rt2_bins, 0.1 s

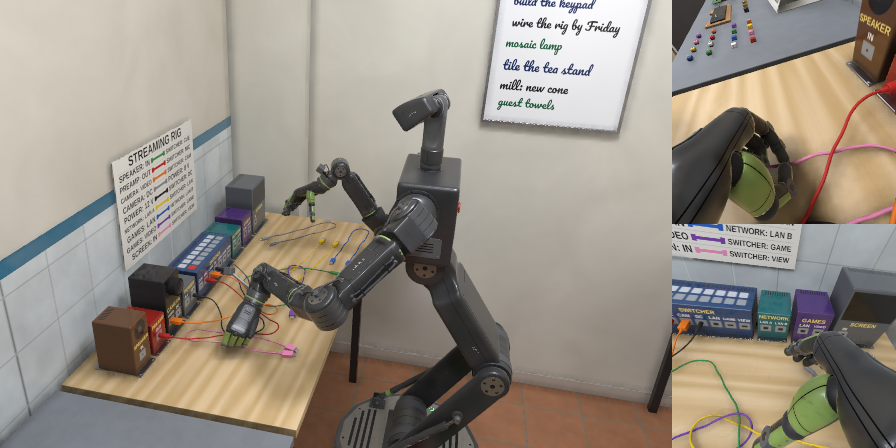R 469 -215 980, 13 46 -88, 95 -30 -2, 96, tips 15 -12 123, 21 106 124, 4 106 125, -13 107 122, -28 104 102. L 523 347 816, 41 2 -91, 7 -100 1, 0, tips 17 -38 107, 20 -51 108, 7 -45 64, -10 -43 56, -22 -42 51. Base. Camera -31 1621 1826, 18 -89 -42, -98 -21 4

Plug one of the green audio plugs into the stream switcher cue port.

0 128 128 128 128 128 128 0 128 128 128 128 128 128 128 128 128 128 128 128 128 128 128 126 136 130 128 128 129 254 128 128 128 128 128 128 128 128 128 128 128 128 128 128 128 128 128 128
